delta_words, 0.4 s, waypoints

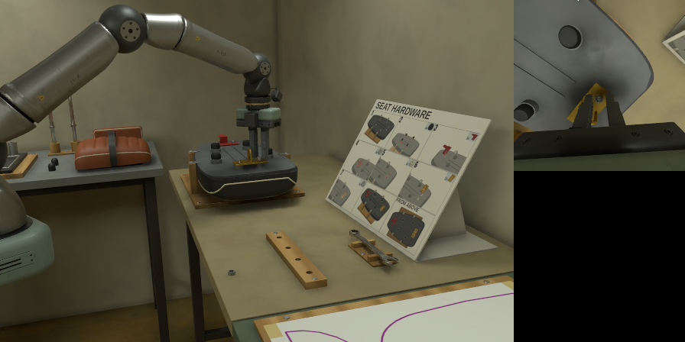R -3 283 1304, 0 100 0, 85 0 -53, 20. Base. Camera 418, -1 25 97, 100 4 0

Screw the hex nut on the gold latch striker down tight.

R right 0 ccw 49 B500500500
